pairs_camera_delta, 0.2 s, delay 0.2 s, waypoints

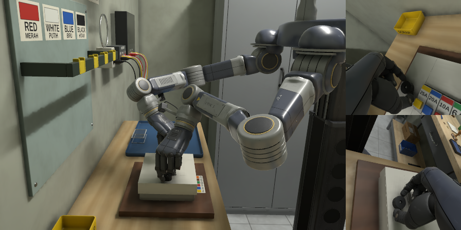R -14 127 1001, -2 97 26, 86 15 -49, 16, tips 14 25 124, 15 69 125, 6 43 70, -10 40 63, -22 40 57. L -16 171 837, -2 96 27, 58 -21 79, 17, tips 15 -25 124, 15 -69 125, 6 -44 74, -10 -40 66, -21 -39 60. Base. Camera 483, 2 -96 -26

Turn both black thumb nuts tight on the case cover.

R: position x=-1 y=+1 z=+1 rotation rx=+0.2 ry=+2.8 rz=+0.9 grip=-6 thumb thumb_x=+1 thumb_y=+4 thumb_z=+0 index index_x=+0 index_y=-5 index_z=+0 middle middle_x=+0 middle_y=+0 middle_z=+5 ring ring_x=+0 ring_y=+0 ring_z=+2 little little_x=+1 little_y=-1 little_z=+3 | L: position x=-1 y=+1 z=+0 rotation rx=+0.0 ry=+3.0 rz=+0.6 grip=-7 thumb thumb_x=+0 thumb_y=-5 thumb_z=+0 index index_x=+0 index_y=+4 index_z=+0 middle middle_x=+0 middle_y=+0 middle_z=-1 ring ring_x=+0 ring_y=+0 ring_z=+0 little little_x=+0 little_y=+0 little_z=+0 | base forward=+0 left=+0 turn_left=+0.0
